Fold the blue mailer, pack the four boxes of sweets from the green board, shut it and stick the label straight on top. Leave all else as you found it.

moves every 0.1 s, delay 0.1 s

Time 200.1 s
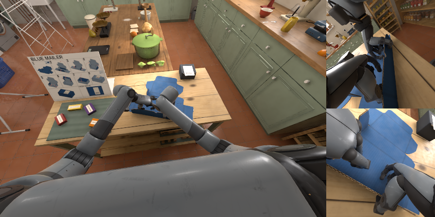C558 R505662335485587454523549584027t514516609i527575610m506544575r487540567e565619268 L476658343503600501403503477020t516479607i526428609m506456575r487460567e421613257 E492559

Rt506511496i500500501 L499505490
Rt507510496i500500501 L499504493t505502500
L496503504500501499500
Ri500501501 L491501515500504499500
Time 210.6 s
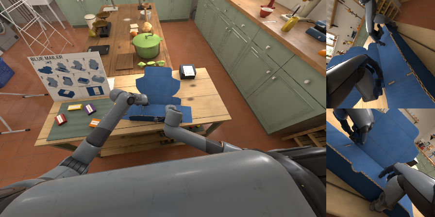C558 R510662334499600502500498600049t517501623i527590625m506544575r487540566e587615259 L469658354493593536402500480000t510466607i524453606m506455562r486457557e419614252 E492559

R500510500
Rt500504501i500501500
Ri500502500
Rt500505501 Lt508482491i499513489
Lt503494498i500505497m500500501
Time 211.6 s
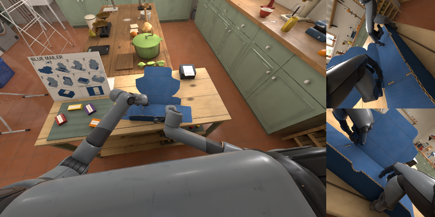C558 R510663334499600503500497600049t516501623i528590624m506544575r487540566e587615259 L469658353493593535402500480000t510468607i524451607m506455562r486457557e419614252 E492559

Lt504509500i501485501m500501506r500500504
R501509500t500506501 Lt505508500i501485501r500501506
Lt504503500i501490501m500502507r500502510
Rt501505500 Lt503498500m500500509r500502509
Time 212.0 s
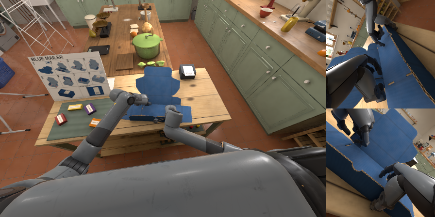C558 R510663334499600503500497600049t517503624i528592625m506544575r487540566e587615259 L469657354493593536402500481014t515477607i526435608m506456568r487459562e419614252 E492559

Ri500500501 Lm500500508
L497508502498500500500m500499508r500500507
L496506507494502499500m500499507r500501505
Ri500499500 L495504512490504499500t501500500
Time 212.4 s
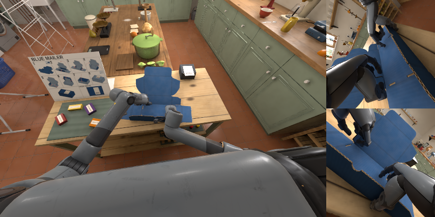C558 R510663334499600503500497600048t517503623i528592625m506544575r487540566e587615260 L469655355495594533401500483012t517474607i526434608m506456575r487460571e418614254 E492559

Rt500503500 L495503515488505499500m500499505r500500503
Rt500505500i500497500 L495503514488506499500m500499504r500500501
Rt500509501i499493501m500500497r500500498 L496499514489506498500r500500497
Rr500500497 L497495513490505498500m500499500r500500495
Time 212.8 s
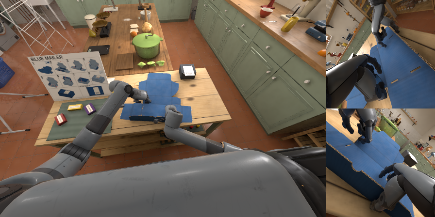C558 R510662333499600503500497600048t517502623i528591625m506544574r487540566e587615259 L468655358498598519400500491013t517474607i526434608m506455580r487460571e419608266 E492559

Rt500507501i500496501m500500497r500500497 L499496508493503499500m500501497
Rt500505500i500497500m500500497r500500497 Lm500501496r500500498
Rt500507500i500496500m500500497r500500497 L500501502r500500499
Rt500511500i499492500m500500497r500500497 Lm500500498
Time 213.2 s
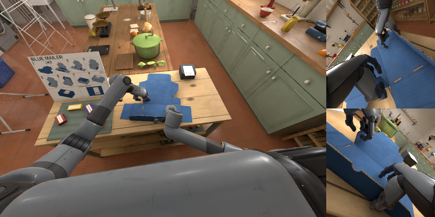C558 R510662333499600503500497600048t517502623i528591625m506544569r487540561e587615259 L468654360499599513400500493013t517474607i526434609m506456576r487460567e420606271 E492559

Rt501508501i500495501m500500497 Lm500500499
Rt501506501i500497501m500500497r500501498
hold
Rt500504500i500499500m500500501r500501501 Lt500499500i500501500
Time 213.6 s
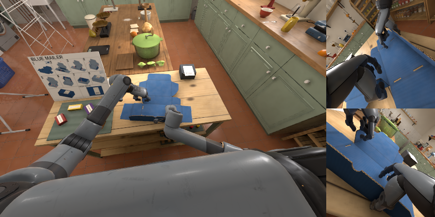C558 R510662333499600503500497600048t517502624i528591625m506544566r487541559e587615259 L468654360499599513400500493013t517474607i526434609m506456575r487460567e420606271 E492559

R501511501t500507500i500496500 L499502508498501500500t500495500i500504500
R501512501t500511500i499492501m500501500r500500501 L499503515495502500500i500504500
Rt500509500i499494501m500501498r500501498 L499503519494503500500i500504500
Rt501507501i500497501 L499503519494503500500t500498500i500504500
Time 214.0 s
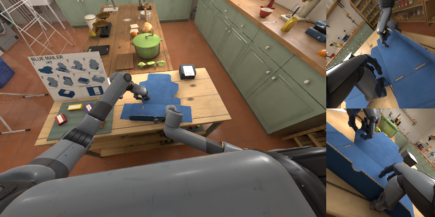C558 R510663334499600504500496600049t517502623i528590625m506545567r487542560e587615259 L467655364499600508400500496006t518470607i525438609m506456575r487460567e423602278 E492559

Rt500505500i500498500r500500499 L499502513496502500500i500504500
Rt500504500i500499500m500499502r500499501 L499501507498500500500t500503500i500504500
R500512500i500500501m500499503r500499503 Li500504500
Rt500504500i500501500m500499503r500499503 Li500505500
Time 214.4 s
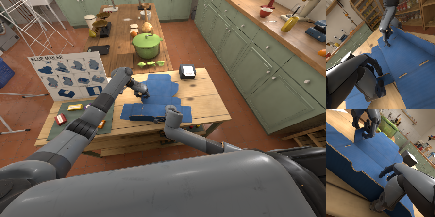C558 R510663334499600504500496600049t516501623i528590625m506544568r487541560e587615259 L467655367499600504400500497005t518471607i525443609m506456575r487460567e426599283 E492559

Rt500503500i500501500m500500503r500499503 Li500505500
Rt500504501i500499500 Li500505500
Ri500500501 Lt500495499i500503498m500500499r500500499
Rt500504501m500500501r500500501 L499502501t500499500i500501500m500501500
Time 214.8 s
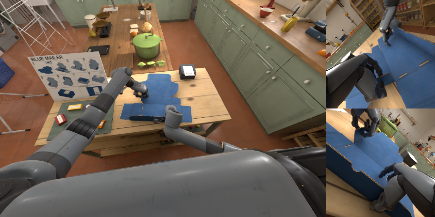C558 R510662334499600504500496600049t516501623i528590625m506544570r487540563e587615259 L467655367499600504400499497002t518471607i524449608m506456575r487460567e425599283 E492559

Rt500503500i500501500 L499502497502500500500t500496500i500501501m500501500
Rt500504500m500500501r500500501 L499501492504499500500t500495500m500500501
Rt501508500i500496500m500500499r500501500 L499501489504498500500t500499500m500499500
Rt501507501i500498501m500500498r500501498 L500502488504498500500t501491496i499508494m500500498r500500499
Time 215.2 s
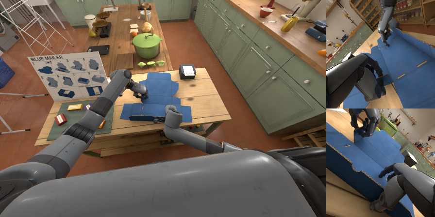C558 R510663334499600504500496600049t516501623i528590625m506544571r487541563e587615259 L467654364499600509400500496000t517468608i524450609m506456575r487460566e422603277 E492559

Rt501505501i500499501 L500504488505499500500t503482490i499515487m500500497r500500497
R501512500 L501505488505499500500t505477486i499518484m500500497
Rt500504500i500501500 L500506488504498500500t505478487m500500497r500500497
Rt500505500i500499500m500500501r500500501 L500507487504498500500t505475486i498519484m500500497r500500497
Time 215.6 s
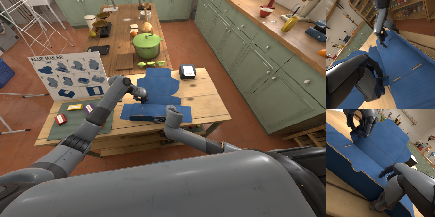C558 R510662334499600504500496600049t517501623i528590625m506544569r487541561e587615259 L467655358499598518400500493000t516467607i524453607m506454572r487460563e419607268 E492559

Rt500506500i500498500m500501500r500499500 L500509487504499500500m500500497r500500497
Ri500499500m500500499 L500511488504499501500t506475486m500500497r500500497
Rt500504501 L500514488503498501500m500500497r500500497
Ri500500501m500500501r500500501 L500515489503498500500
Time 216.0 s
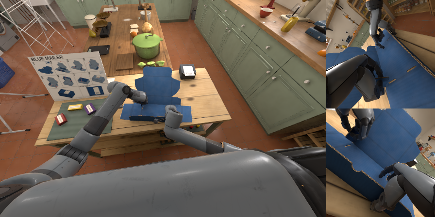C558 R510663334499600504500496600049t516502623i528590625m506544569r487540562e587615259 L467657353497596526400500490000t514467607i524453608m506452568r487460559e417611260 E492559

Rm500500502 L500513492502499500500m500500498r500499498
Rt500503500i500501500m500500502r500500502
Ri501500500m500500502
Rt501508500i500495500m500500501 Lt508475485i499519482r500498499
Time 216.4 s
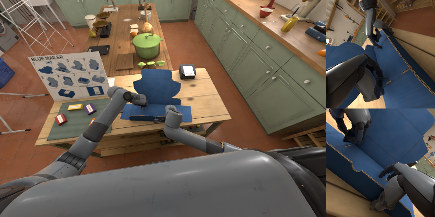C558 R510663334499600504500496600049t516502623i528591625m506544571r487540564e587615259 L467658352497596529401500490000t514467607i524453608m506451567r487459557e416612256 E492559

Rt501509501i500494501m500500498r500501498 L500508500
Rt501507501i500496501m500500497r500500497 L500512498501500500500
Rt501506501i500498501m500500497r500500497 L500516495504500501500
Rt500504500i500499500r500500499 L500518494505500501500
Rt501505500i500497500 L501518496505500501500
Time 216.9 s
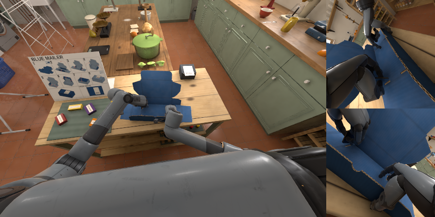C558 R510663334499600504500496600048t517503624i528591625m506544568r487541561e587615259 L467660351496593536401500489000t515467607i524453608m506451566r486457556e416614252 E492559

Rt501509500i500493500m500500499r500501499 L501517497504500501500
Rt501507501i500495501m500500498r500501498 L500516499503500500500
Rt501505501i500497501 L500514500501501500500
Ri500498501m500500501r500500501
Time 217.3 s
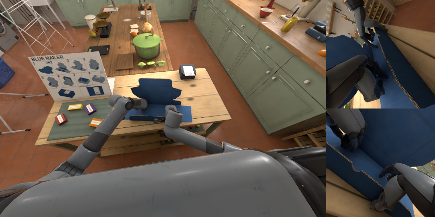C558 R510663334499600504500496600048t517503624i528591625m506544566r487542559e587615260 L468662350496590543401501489000t515467607i524453607m506452567r486457556e416615247 E492559

Rt500504500
Rt501506500i500496500m500500502 Lt506475486m500502499
Rt501509500i500493500m500500499
R501505498496502499500m500500498r500500498
R502495493496505499500t501508499i500494501m500500497
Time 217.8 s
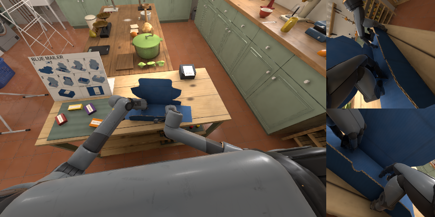C558 R510662333499600503501497600047t517505623i528592625m506544567r487542560e587615259 L468662350496590542401500489000t515468607i524454607m506453567r486457556e416615247 E492559

R502483489t500504499i499495501m500500499
R501472487t499495499i500503500m500500506r500499506
R503467490499498499500t499492501r500500507
R507464498499494499500t500494501m500500506r500500506e512493505
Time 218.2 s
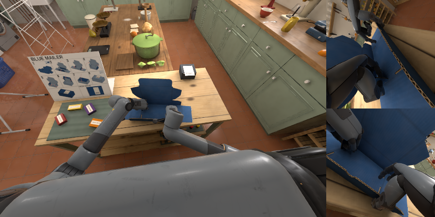C558 R511652327500600501503499600046t516504623i527589625m506544571r487541564e588615256 L468662349495590542401500489000t515468607i524454607m506453567r486457556e416615247 E492559

R512468507500489500500m500500504r500499503e521487509
R516475513500484500500
R520484515500482500500
R523490515501481501500
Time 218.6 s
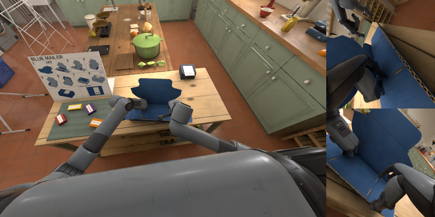C558 R517641330500600502485498599048t517502623i527590625m506544574r487540567e599608259 L468662349495590542401500489000t515468607i524454607m506453566r486457556e416615247 E492559

R525495514501482501500
R527497513501482501500
R528498514501482501500
R528498514502482501500
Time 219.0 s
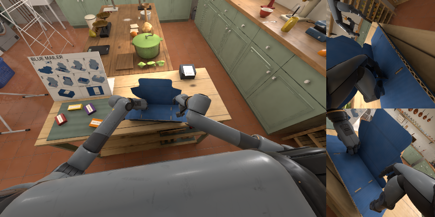C558 R528638335498600503458496591049t517502623i527590625m506544575r487540567e613594258 L468662349495590542401500489000t515468607i524454607m506453566r486457556e416615247 E492559

R528498514501482502500
R529498514501481502500
R529498514501481501500
R527498515501482501500
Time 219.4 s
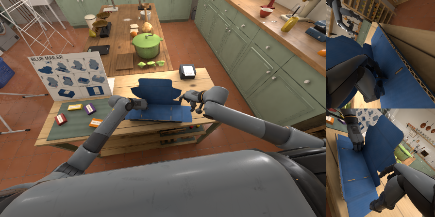C558 R540637340495600505434493575049t517502623i527590625m506544575r487540567e624574260 L468662349495590542401500489000t515468607i524454607m506453566r486457556e416615247 E492559

R521505527498485502500
R514515540493487503500
R506521544490488504500
R500523541490488504500
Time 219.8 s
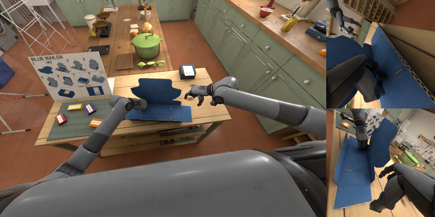C558 R548642355490599497418494557049t517502623i527590625m506544575r487540567e621569274 L468662349495590542401500489000t515468607i524454607m506453566r486457556e416615246 E492559

R494528526492490504500
R489533513495493504500
R487537505496495503500
R487536502496496503500
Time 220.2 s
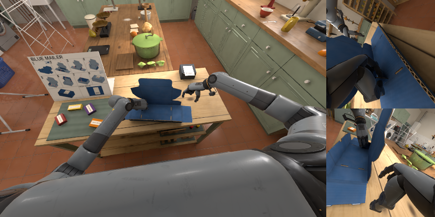C558 R545653362486598487412494548049t517502623i527590625m506544575r487540567e610581284 L468662349495590542401500489000t515468607i524454607m506453566r486457556e416615246 E492559

R492525492
R500511479501502500500
R502503471504506497500
R497501468506510496500
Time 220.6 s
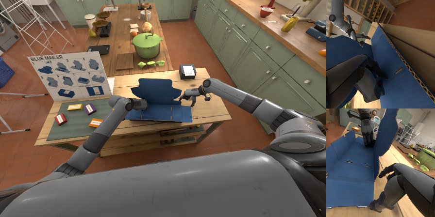C558 R543661355485598486412493548049t517502623i528590625m506544575r487540567e613583279 L468662349495590542401500489000t515468607i524454607m506453566r486457556e416615246 E492559

R489501470506511496500
R481501472506511496500
R474501476506511495500
R470501480507511495500
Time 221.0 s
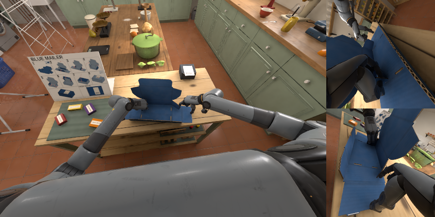C558 R537661343490599497421494561049t517502623i528590625m506544575r487540567e617584267 L468662349495590542401500489000t515468607i524454607m506453566r486457556e416615247 E492559

R468501488507512495500
R467501495506513494500
R466501503505513494500
R466501510504512495500i500503499 L499512500498500500500
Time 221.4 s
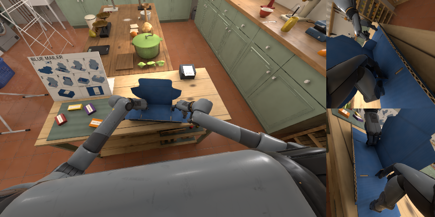C558 R523660339499600508435493575048t517502623i527589625m506544575r487540567e605603258 L467662349495590542401500489000t515468607i524454607m506453566r486457556e416615247 E492559

R471501518503509497500
R478502524501506498500i500503499
R487501519
R494501509
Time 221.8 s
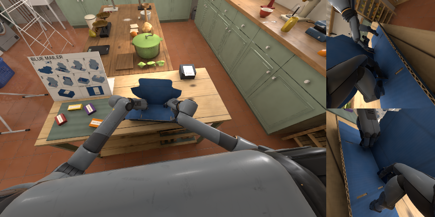C558 R513660346503599510442493581049t517502623i528591624m506544575r487540566e594610262 L468662349495591542401500489000t515468607i524454607m506453566r486457556e416615246 E492559

R500501503
hold
hold
Ri500500501r500501501
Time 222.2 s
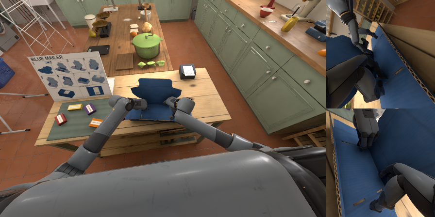C558 R513660346503599511442493581049t517502623i528592624m506544575r487540566e593610263 L468662349495590542401500489000t515468607i524454607m506453566r486457556e416615247 E492559

hold
hold
Ri500499500
Ri500499500
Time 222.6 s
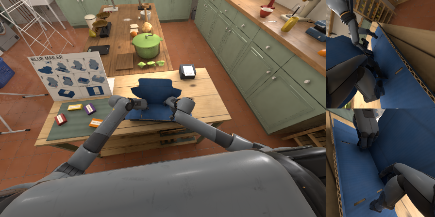C558 R513660346503599511442493581049t517502624i528591625m506544575r487540567e593610262 L468662349495590542401500489000t515468607i524454607m506453566r486457556e416615246 E492559

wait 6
Ri500500499
hold
Rr500500499
Ri500501500
hold
R499502501 L499513499
Re498498498 Le505498500
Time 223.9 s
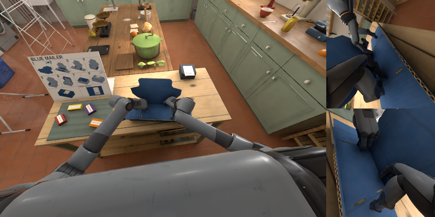C558 R513660346503599511442493581048t517502624i528590625m506544575r487541566e593610263 L468662349495590542401500488000t515468607i524454607m506453566r486457556e416615246 E492559

R500502501e497494497 Le506493500
R500502502r500500501e496489497 L499514499e505488501
Re496487497 Le504486501
Ri500501501e496486497 Le505485502
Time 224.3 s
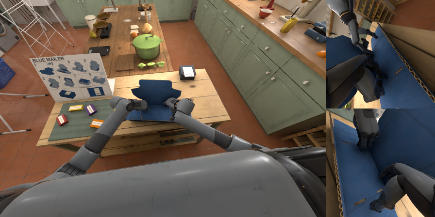C558 R513665347503599511442493581048t517502624i528590625m506544575r487540567e592612262 L468668350495590542401500488000t515468607i524454607m506453566r486457556e418616247 E492559

Re496487497 L499513499e505485502
R500501502e496489498 Le504488502
Re498492498 Le503491502
hold
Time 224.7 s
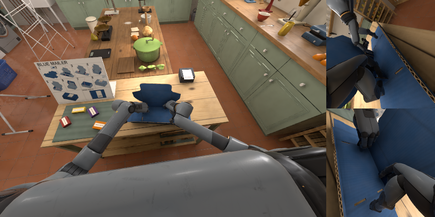C558 R513671346503599511442493581049t517502624i528591626m506544575r487540567e590612261 L468673350495590542401500489000t515468607i524454607m506453566r486457556e419616247 E492559

Ri500500499
hold
hold
hold
R502500499
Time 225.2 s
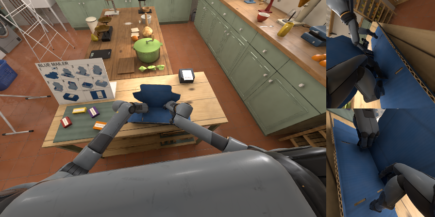C558 R513671346503599511442493581048t517502624i528590625m506544575r487541567e590613261 L468674350495590542401500488000t515468607i524454607m506453566r486457556e419616247 E492559

R510495487499499500500i500501500
R518488476498496500500
R520474478500492499500
R518462483503489497500
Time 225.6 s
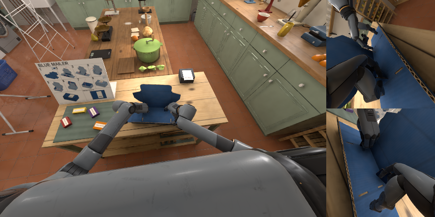C558 R520665338503599511437494578049t517502624i528591625m506544575r487541567e600608256 L468674350495590542401500488000t515468607i524454607m506453566r486457556e419616247 E492559

R516465483505488493500
R515475479506488490500
R514487473506489487500
R514495469506490486500
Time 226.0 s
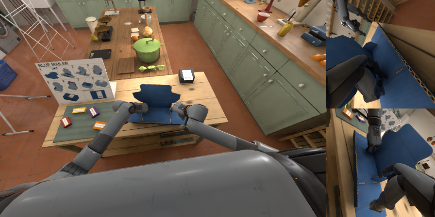C558 R526653330512597520425495566049t517502624i528591625m506544575r487541567e611598251 L468674350495590542401500489000t515468607i524454607m506453566r486457556e419616247 E492559

R515499469506491486500e514484483
R515500469507491485500e512484483
R514500468507491485500
R513502470506492487500
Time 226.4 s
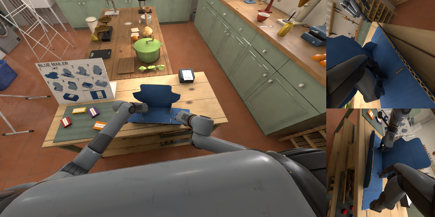C558 R533652316529590533417506556049t517502624i528591625m506544575r487541567e616591243 L468674350495590542401500489000t515468607i524454607m506453566r486457556e419616247 E492559

R509516482503495491500
R504532496
R501539503
R501537505
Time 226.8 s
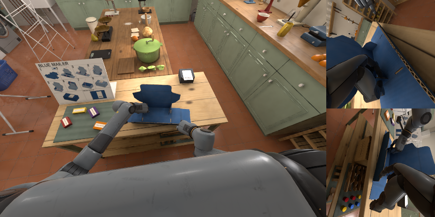C558 R537663310536585539415513551049t517502624i528591625m506544575r487541567e615593238 L468674350495590542401500489000t515468607i524454607m506453566r486457556e419616247 E492559

R505522515499500501500
R509507527497499502500
R507499534492498505500
R501497536487498509500
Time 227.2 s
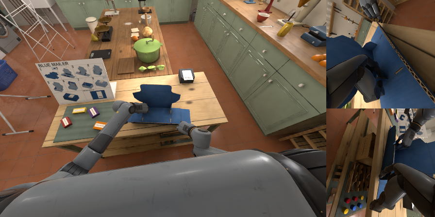C558 R539668319532588535414512549049t517502624i528591625m506544575r487541567e615593246 L468674350495590542401500489000t515468607i524454607m506453566r486457556e419616247 E492559

R495496533486497512500i500499500
R490496530487497514500
R484498525487497514500
R480499521487496514500i500501500
